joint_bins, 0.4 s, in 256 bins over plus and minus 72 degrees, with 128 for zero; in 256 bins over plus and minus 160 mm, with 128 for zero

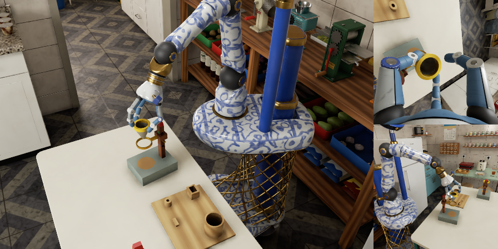R joints -41 5 2 106 -1 37 63, 442 343 234, 40 35 -85, 89 -38 26, 54, tips 0 -39 147, 24 14 144, -33 20 146. Torso joints 516. Base. Camera 355 1331 995, -6 -79 -62, -100 8 0

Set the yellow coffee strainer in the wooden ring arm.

128 129 128 130 128 125 128 71 128 128 128 128 128 128 128 128 128 128 128 128 128
